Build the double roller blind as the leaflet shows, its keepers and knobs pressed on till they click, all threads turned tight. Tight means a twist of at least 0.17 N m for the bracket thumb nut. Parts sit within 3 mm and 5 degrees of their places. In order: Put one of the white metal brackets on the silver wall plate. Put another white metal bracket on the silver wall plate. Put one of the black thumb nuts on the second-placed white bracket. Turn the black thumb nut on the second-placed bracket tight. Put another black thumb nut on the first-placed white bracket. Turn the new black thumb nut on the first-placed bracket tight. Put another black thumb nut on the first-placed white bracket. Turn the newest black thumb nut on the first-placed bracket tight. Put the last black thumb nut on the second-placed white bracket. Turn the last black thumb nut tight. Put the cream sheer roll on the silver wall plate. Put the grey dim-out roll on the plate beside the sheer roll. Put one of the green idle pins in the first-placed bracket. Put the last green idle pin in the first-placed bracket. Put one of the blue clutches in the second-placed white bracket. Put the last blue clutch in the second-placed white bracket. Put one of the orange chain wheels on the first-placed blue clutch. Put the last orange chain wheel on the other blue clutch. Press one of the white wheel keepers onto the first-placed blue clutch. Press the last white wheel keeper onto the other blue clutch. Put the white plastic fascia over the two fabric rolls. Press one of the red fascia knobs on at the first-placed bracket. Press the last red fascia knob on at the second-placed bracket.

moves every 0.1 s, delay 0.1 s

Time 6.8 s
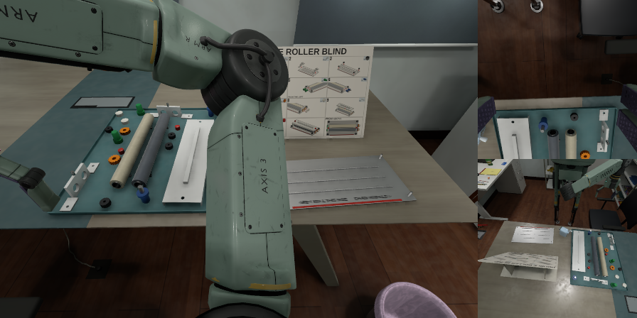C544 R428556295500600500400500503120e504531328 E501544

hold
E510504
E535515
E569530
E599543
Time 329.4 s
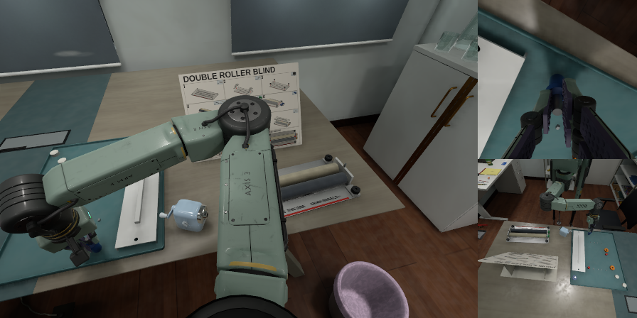C545 R412629316482596521425500434010e506562340 E502545

hold
R500487500
R503474501499501501500
R512468504495505504500
R524469507491509506500
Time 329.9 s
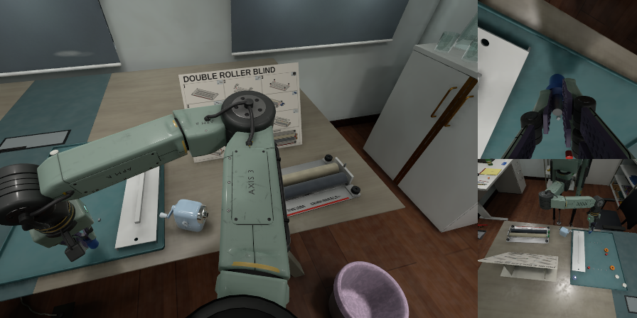C545 R414620317480596519423496437010e510558339 E502545

R536470511485513509500e564515492
R546471514481516512500e578527484
R550476515478517512500
R553480516476518511500
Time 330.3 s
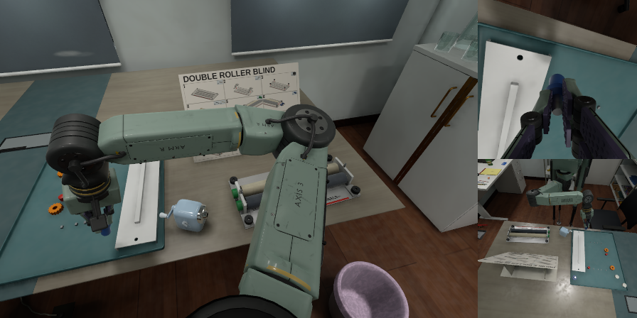C545 R432608322467594500414470459010e540567332 E502545

R554484516474518510500
R555488516473518508500
R556491517471517507500
R557493517470516505500
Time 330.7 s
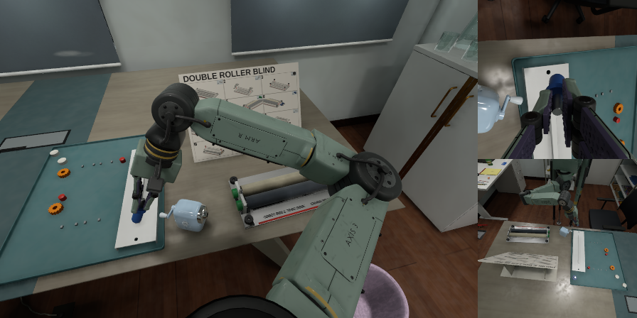C545 R455602329452584476414450498010e564583316 E502545

R557496517469516504500
R558499517468515502500
R558502517467513500500
R557505517467511499500
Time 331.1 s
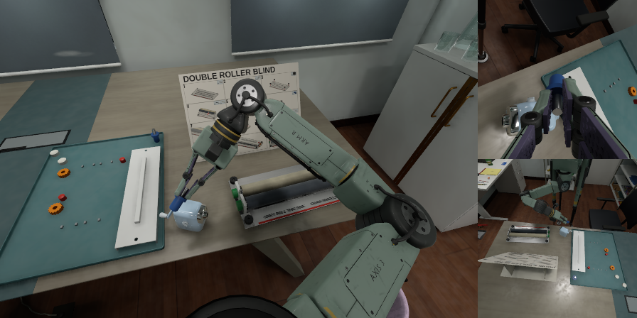C545 R479601336440565453420454539010e574593303 E502545

R555509517468509498500
R554514516468507497500e506495493
R552519515468505496500e506479498
R548520514472504495500e501479506
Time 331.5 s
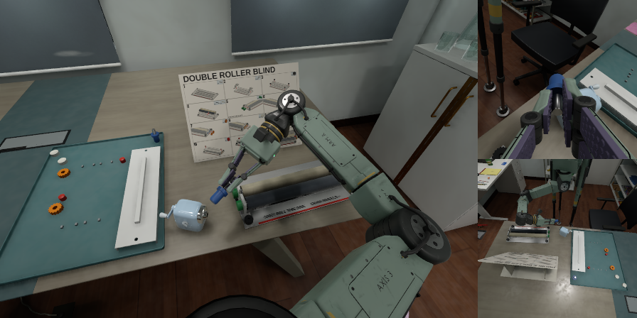C545 R502606342435540435425481563010e577591299 E502545

R537517511479503495500e498489506
R524513508486502497500e496495508
R512508504492500498500e497497504
hold
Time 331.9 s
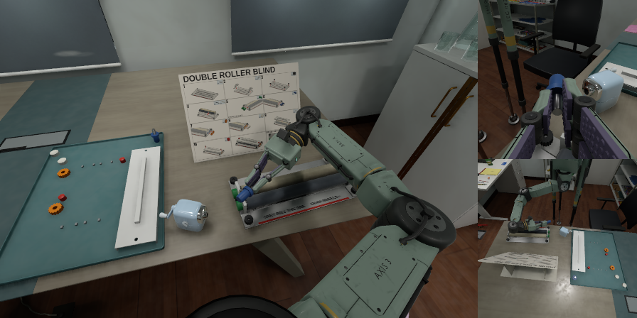C545 R514611346434527430427499568010e576588302 E502545

hold
R500500500
B501500499
B506499493
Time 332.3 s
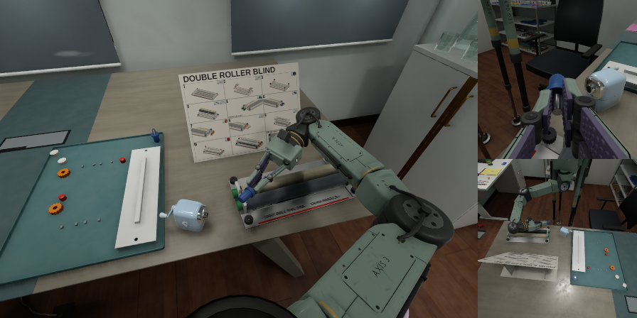C545 R514611346435527429426500568010e576588302 E502545

B517498481
B530497467
B542496454
B551494444
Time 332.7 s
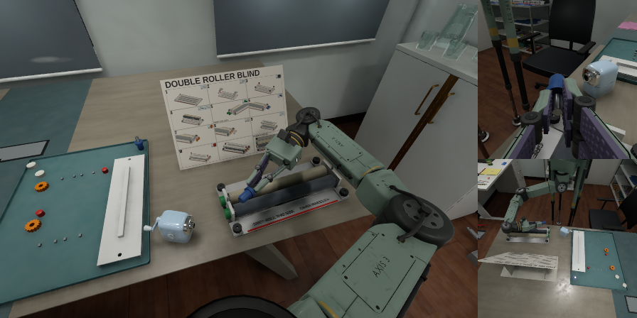C545 R514611346435528429426500568010e576588302 E502545

B558492437
B563491431
B566491427
B564491430
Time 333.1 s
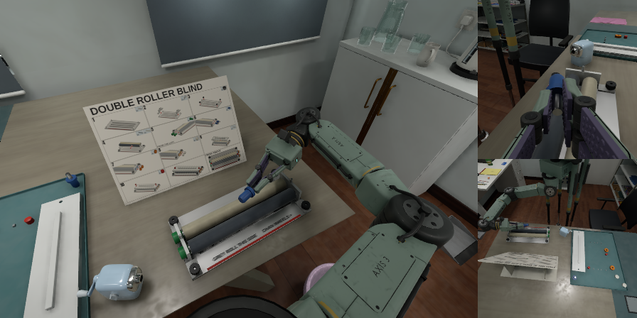C545 R514612346435527429427500568010e576588302 E502545

B562491431
B556492438
B548494446
B538496458
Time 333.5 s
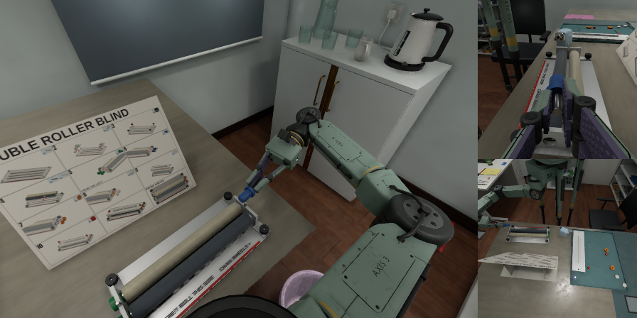C545 R514612346435527429427500568010e576588302 E502545

B527497469
B515498484
hold
hold
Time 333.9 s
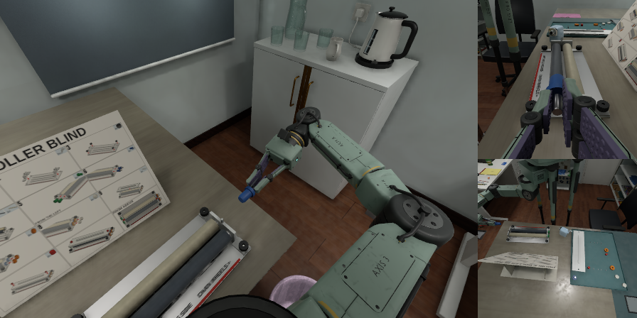C545 R514611346435527429427500568010e576588302 E502545

hold
hold
hold
hold
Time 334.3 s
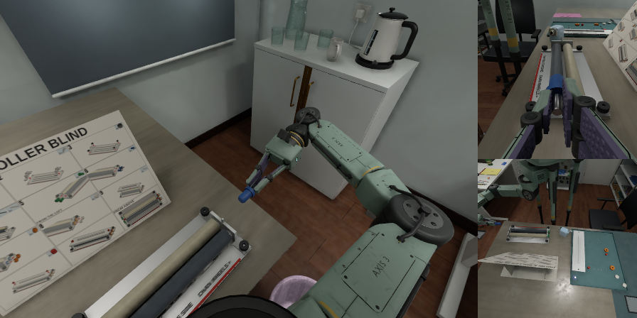C545 R514611346435527429426500568010e576588302 E502545

hold
R499511499
R498522498e499503501
R497532496e499501502
R497534496500499500500
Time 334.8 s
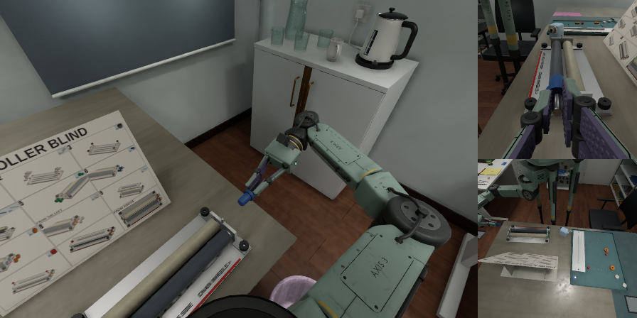C545 R513617345435527429426500568010e576589302 E502545

R497529497
R498520498
R499509499
hold
